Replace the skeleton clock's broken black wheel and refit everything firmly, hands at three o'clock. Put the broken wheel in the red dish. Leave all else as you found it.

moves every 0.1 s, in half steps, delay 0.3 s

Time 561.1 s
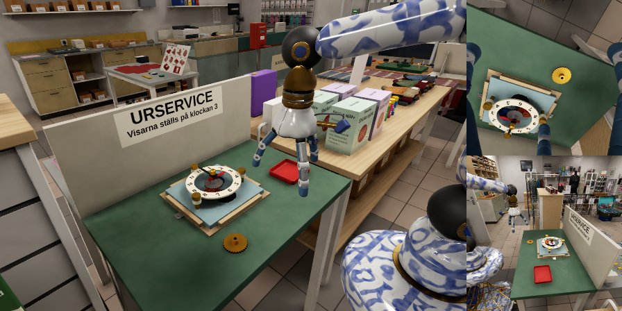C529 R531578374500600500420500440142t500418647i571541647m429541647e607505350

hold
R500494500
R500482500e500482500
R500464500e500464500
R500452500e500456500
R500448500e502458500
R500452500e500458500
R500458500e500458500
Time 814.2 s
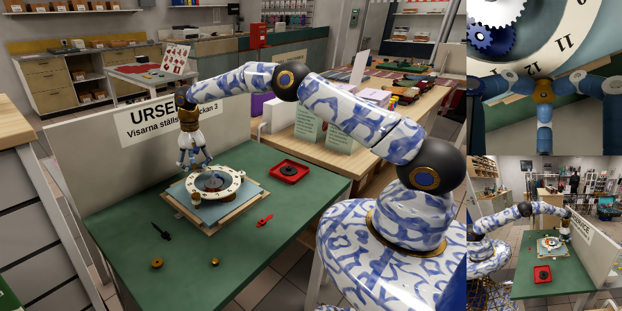C529 R463619444499600499405499531020t500481632i515509631m485509631e534539409

R500496498500610500500i494496496
R500496498500608500500t500505497m507495495
R500496498500608500500
R498496498500610500500
R498496498500610498500
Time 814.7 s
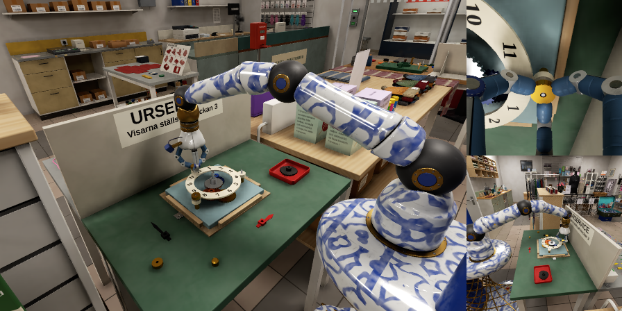C529 R463619444499600499477501597020t500481632i515509631m485509632e531538405

R498494498500602498500
R498494498502564500500
R498496498502524500500
R498496500500504500500
hold
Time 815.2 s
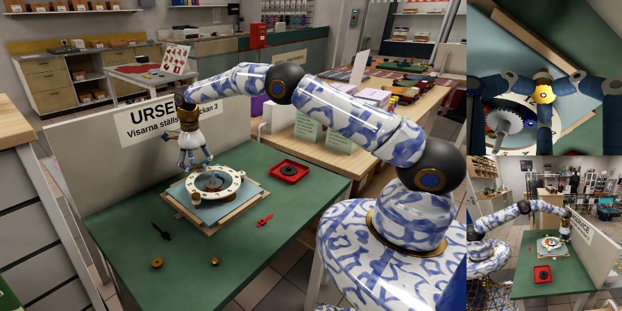C529 R463619444500600498569501572020t500481631i515509631m484510632e529538402

R500500500500500500500
hold
Rm507494495
hold
R500500500500500500500
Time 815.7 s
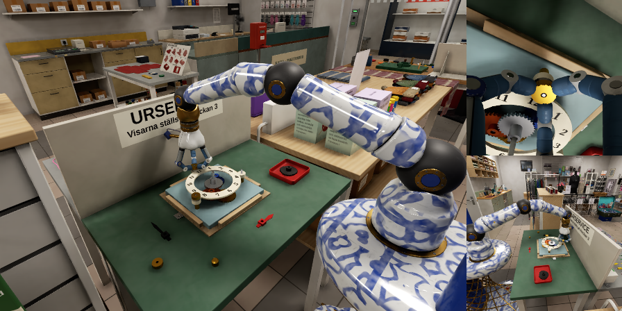C529 R463619444499600499577501564020t500482631i515509632m484510632e529538401

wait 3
R500500500500498500500i495496496
R498496500500492500500t500502499i497498499m503497498
R498494500500484502500t500499500i500500501m501500500
R498494500500468502500i501500500m499500500
R500496500502450500500t500498500i502500499m499501499
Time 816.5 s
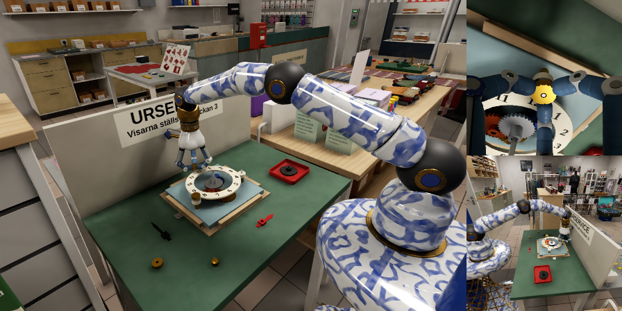C529 R463619444499600499577501563020t500482631i515509631m484510632e529537401

R500500498500422500500t500497500i502501499m499501499
R500502500500398500500t500496500i503502499m498502499
R502500502500386500500t500494500i506503500m494503500
R502500500500384500500t500495501i506503501
R502500500500384500500
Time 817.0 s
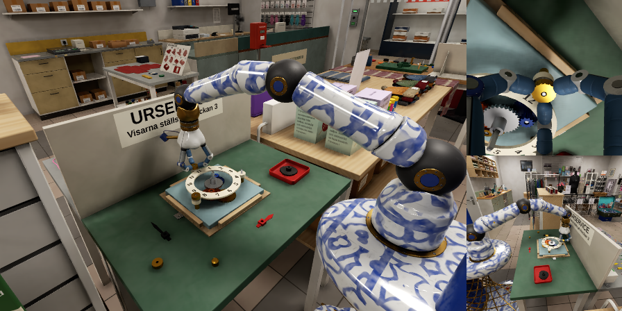C529 R463618444498600499547501588025t500479632i517510632m482511632e530537402

R500500500502384500500m499500501
R500500500500384500500
R500498500500392500500
R500498500500432502500
R502498500500476500500
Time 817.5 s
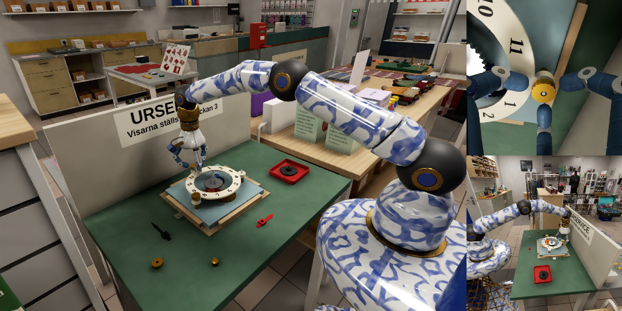C529 R463618444499600499455500589038t500473632i523513632m477514632e532537406

R502500500500496500500
hold
hold
R500500500500496500500t500504500i498499500m503498500
R500502500500492498500t500506500i496498500m505497500
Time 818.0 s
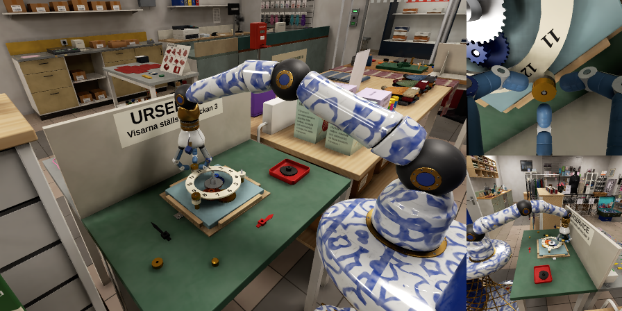C529 R463618444499600499411499545038t500473633i523513632m477513633e533537408

R500502500500494498500
Rt500504500i496498500m505497500
Ri496497500m505497500
Rt500503500i496497500m505497500
Rt500499500i496497500m505497500
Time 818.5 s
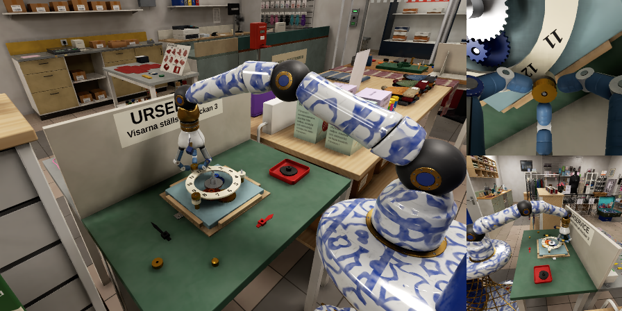C529 R463618444499600499409500542029t500478633i520512632m481511633e533538408

Rt500502498i496498498m504497497
Rt500509494i487493491m513492490
R502500498500504500500t500516489i480489483m521488481
R500498498500536500500t500517489i478488481m523488479
R500496500500568500500t500513492i482490486m519489484
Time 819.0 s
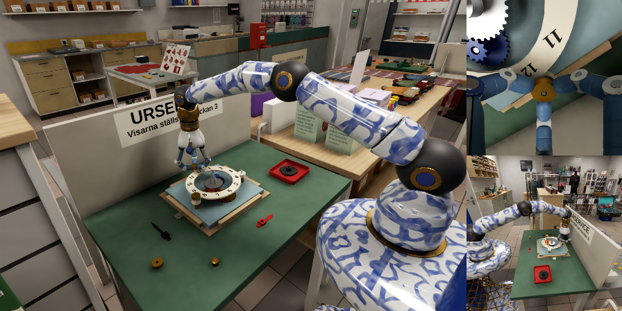C529 R463618444499600499409500542022t500479633i517509633m485508634e533538408

R500496500500584500500t500510494i484492488m516490487
R500496500500588500500t500512492i482491486m518489485
R500496498500588500500
R500496498500588500500t500511493i484493488m516490487
R500496498500586500500i483493488
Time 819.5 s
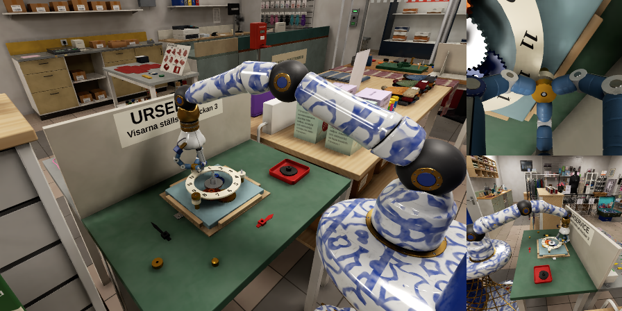C529 R463619444499600499440500580020t500481632i516508632m486508632e532538406

R498494498502584500500t500512492i480493485m517487484
R498496498502576500500t500513491i478493483m519484481
R498496498500564500500t500515490i476492481m520482479
R498496500500554500500i475493481
R498494500500546500500
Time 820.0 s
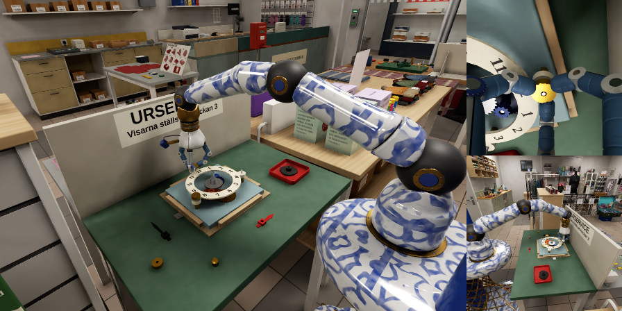C529 R463618444499600499515501599020t500482632i517506632m487512633e530537403

R498494500500540502500i474494481m518480479
R500496500500536502500
R500496500500532500500i475495481m517478477
R500496500500530500500
R500496500502530500500
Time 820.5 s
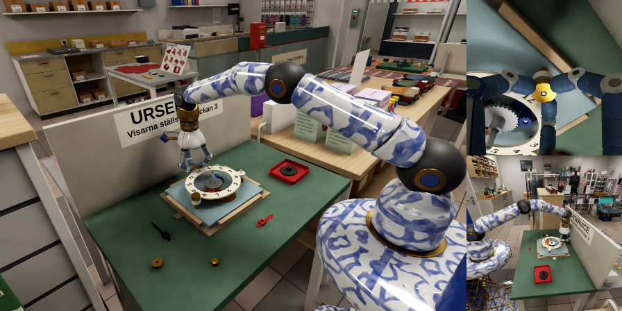C529 R463618444499600499556501583020t500481632i517506632m489513633e529537401

R500496500502528500500t500516488i475496481m516476477
R498496500500520500500
Ri475497482m515474477
hold
Ri476498483m515473476
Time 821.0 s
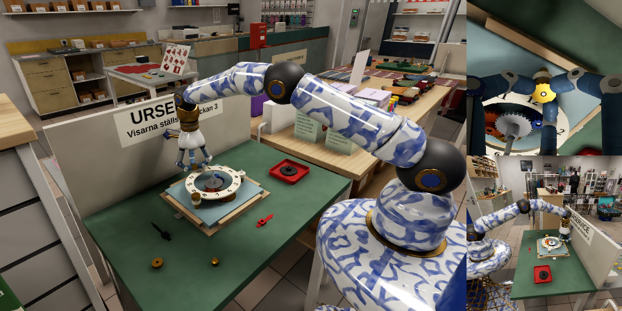C529 R463618444499600499575501567020t500481632i516505632m489515633e528537400

Rt500513491i482495487m515478481
R502494498t500505497i493499496m506493495
R502492498t500499500i501500500m500501500
Ri501501500m499501500
Rt500498500i502501500m498501500
Rt500497500i503501500m497501500
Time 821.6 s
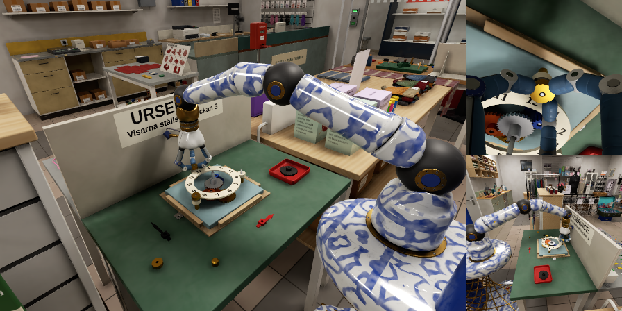C529 R463618444499600499576501565020t500481632i515506632m488514633e528537400

Rt500494500i505503500m493502500
Rt500490501i509507501m488502500
R500498500t500493500i508507501m489500499
R500484500500498500500
R499468496500492500500i502503500m497499499
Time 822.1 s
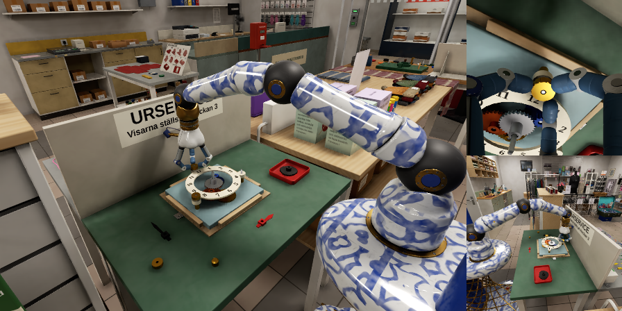C529 R463617444499600499576501565027t500477633i518507632m485516633e528537400

R496464472500468500500
R490468443500442500500m499499500e513460480
R485478409500426500500
R484488385500418500500
R482496373500418500500
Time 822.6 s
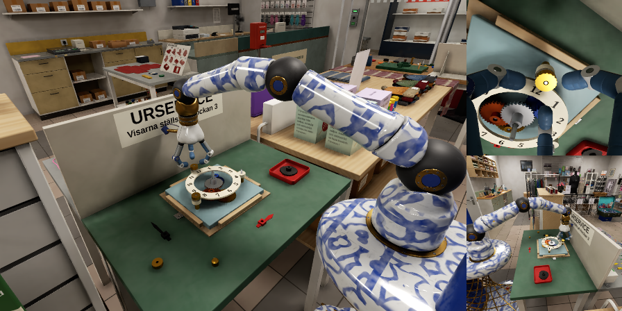C529 R463612441499600499569501572044t500470633i526515633m475516632e529534399

R480502372500420500500
R480508373500422500500
R480512373498424500500
R480516372498426500500
R482520373500426500500
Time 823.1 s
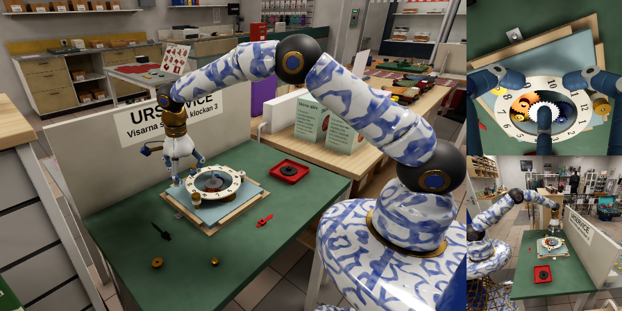C529 R458610412499600500502500600044t500470633i526515632m474515632e531522387

R483528375500424500500
R483534377500422500500
R483546389500422500500
R487556403498426500500
R491554437498444500500
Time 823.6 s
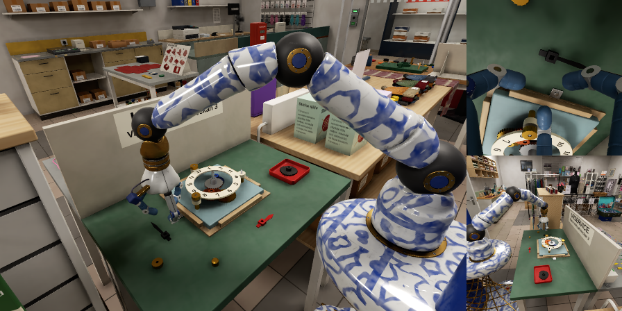C529 R454614381499600500442499581044t500470633i526515632m474515632e528522376

R496544470500464500500
R499526490500482500500
hold
hold
hold
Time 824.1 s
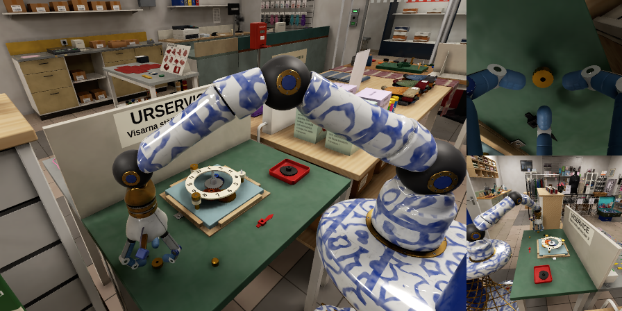C529 R450627357499600500405499532044t500470633i526515632m474515632e522530370

R505508503t500501500i498499500m502499500
R507518505498500502500t500503500i496498500m504498500
R505524505t500504500
R500522502500500500500t500506500i496498500m504497500
R500514500i496497500m504497500
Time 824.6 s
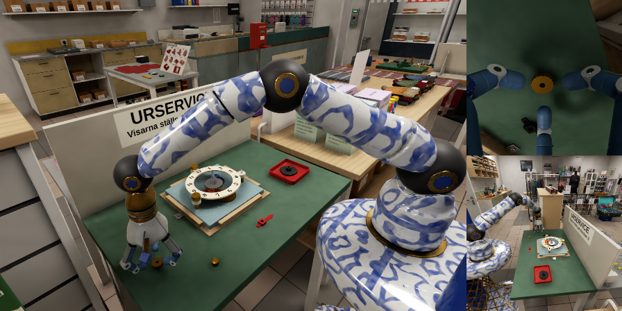C529 R450629356499600500404499527044t500470633i526515632m474515632e521531370

Rt500504500i496497500m504497500
Rt500503500i496497500m504498500
Rt500503500i496498500m504498500
Rt500503500i496498500m504498500
R500498500t500504500i496498500m504498500
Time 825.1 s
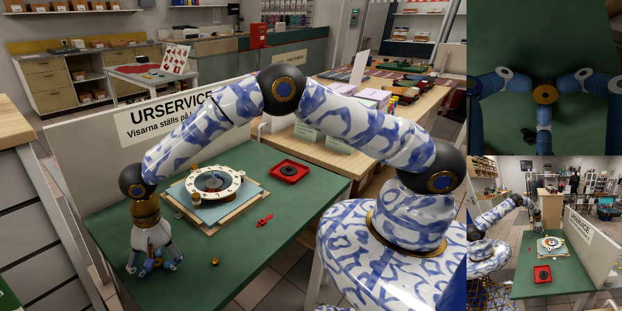C529 R451634357499600499404499527030t500477633i520511632m480511632e521533371

Rt500499500i499500500m501500500
R500496500t500502498i495497497m505497497
Rt500506495i490494493m509495493
R500496500t500509494i487493490m512493491
R502484502500494500500i488494491
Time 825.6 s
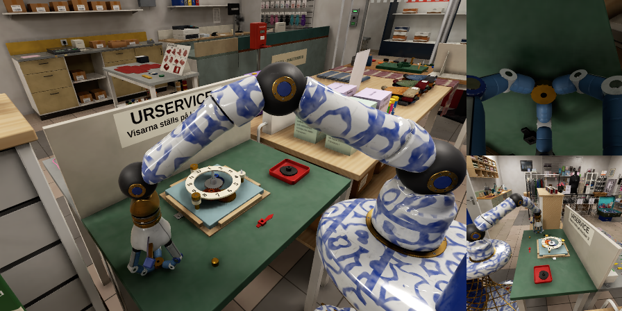C529 R451634357499600499404499527023t500479633i516509633m484509633e521532371

R505466507500482500500t500508496i489494492m511495493
R518448528500456500500
R533436550500430500500
R551436574500414500500e554446571
R561444590500408500500
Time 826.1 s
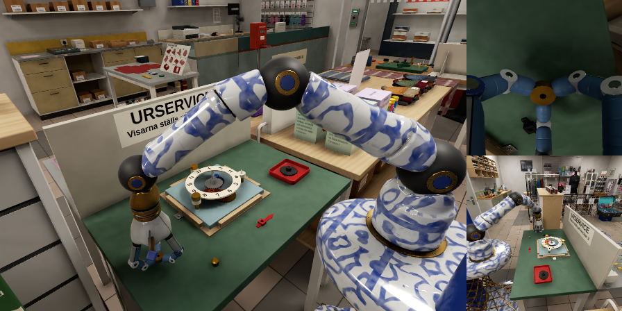C529 R452629358499600499402499518019t500481631i514508631m485508631e522530371

R566454600500406500500
R569462602500408500500
R571468601500410500500
R571472603500410498500
R571476603502410500500
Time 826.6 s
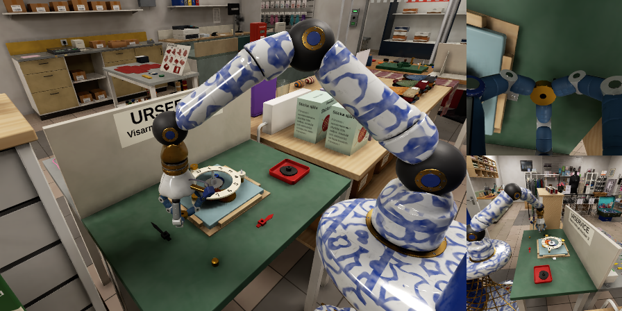C529 R464615377498600499415498448019t500481631i514508631m485508631e537516389

R571480603502410500500
R571484603500410500500
R571488605500408500500
R571494605502402502500e575514560
R568500598502400502500
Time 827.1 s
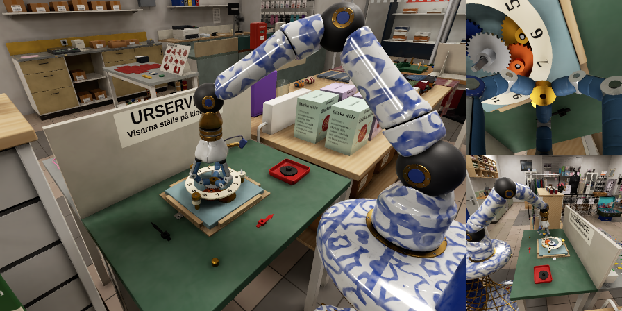C529 R485608408498600499490499400019t500481631i514508631m485508631e557510405

R556508581502412500500
R540512557500428500500i490493493
R523514533500446500500
R512514516502464502500
R503510506502482500500
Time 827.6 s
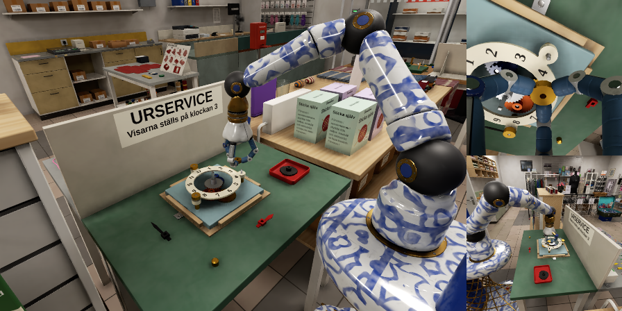C529 R501608431498600499563500422019t500481631i514508631m485508631e575514420

R500502500
hold
hold
R502516498
R502532498
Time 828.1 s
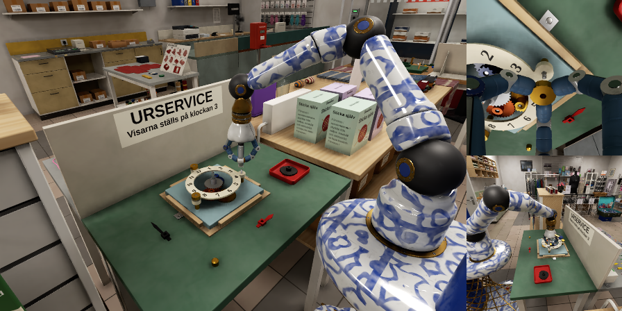C529 R504610436499600499583500444019t500481631i515508631m485508631e578517424

R502532498
R500522498
R500516500
R500512500
R502508500
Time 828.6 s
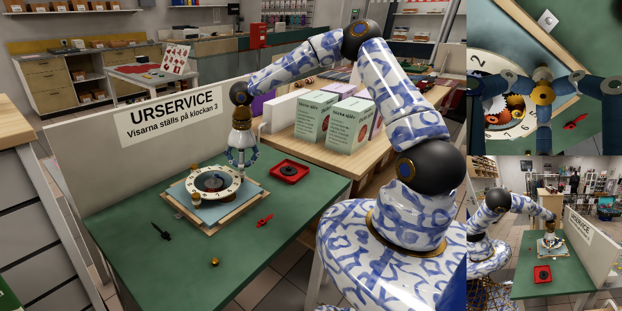C529 R505616436499600499583500444019t500481631i515508631m485508631e577519425

hold
R500500500
hold
hold
R500506500
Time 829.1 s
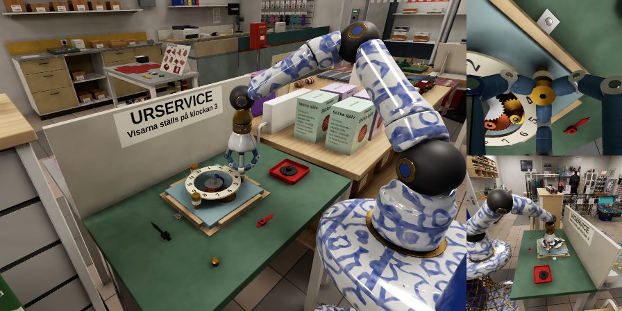C529 R505618435499600499583500444019t500481631i515508631m485508631e577520426

R500512500500504502500
R500510500500522500500
R502504502500548498500
R502502502500578498500
R502500502500600498500
R502502502498610498500
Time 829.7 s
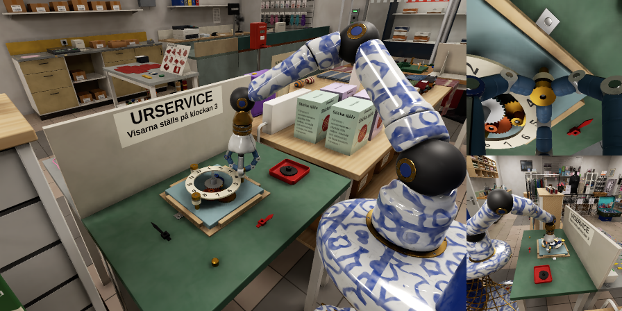C529 R504619435498600499579501438019t500481631i515508631m485508631e576520426

R502502502498614498500
R502500502500614498500
R504502501500614498500
R504502501498614500500
R502500502498614498500
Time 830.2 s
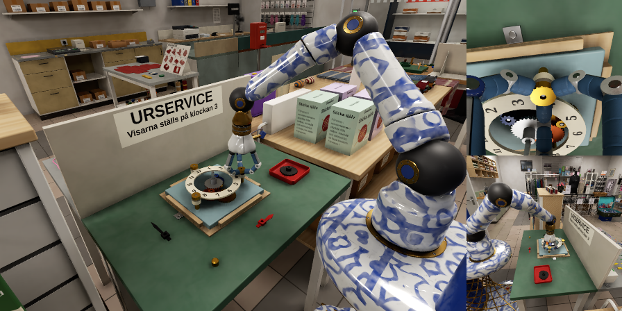C529 R504619435499600499503499400019t500481631i515508631m485508631e571514419

R502502500498614498500
R504502499500614498500
R502502500500614498500
R502502500498614498500
R502502498498612500500
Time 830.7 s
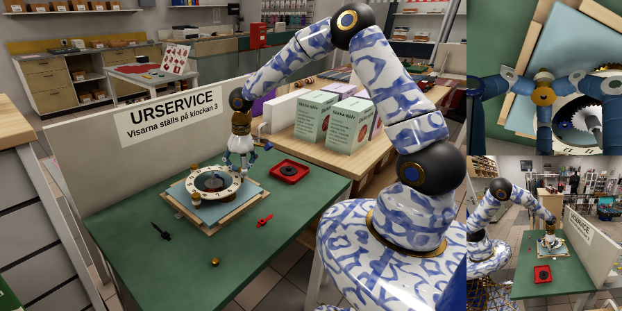C529 R504619436498600499415498447019t500481631i515508631m485509631e565510411

R502502498500612498500
R502500498500614498500
R502502498500614498500
R502502498500614500500
R500500498500612500500
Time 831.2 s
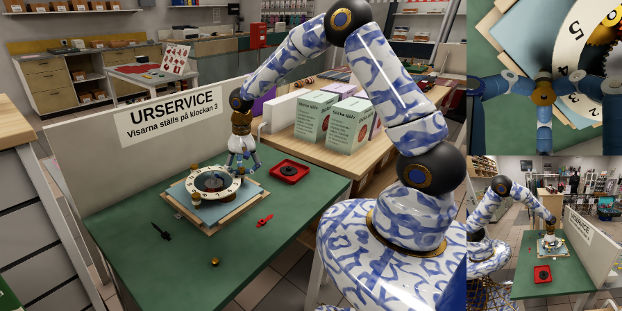C529 R504619436499600499412499547019t500482631i515508631m485509631e559508404

R500500498500612500500
R500502498500614500500
R500502498500614500500
R498500500498612500500
R498502500498612500500
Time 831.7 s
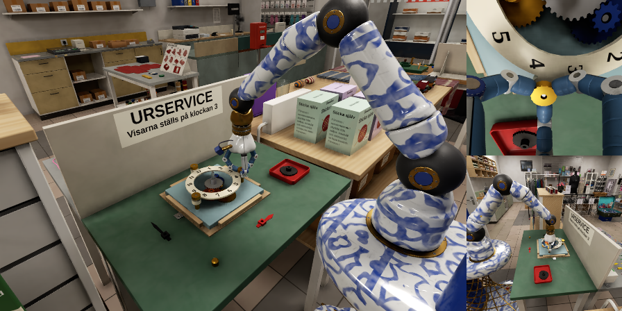C529 R504620436499600500495500600019t500481631i515508631m486509631e554507397

R498502500500614500500
R498500500500614498500
R498502500500612500500
R500502502500612500500
R500500502500612500500
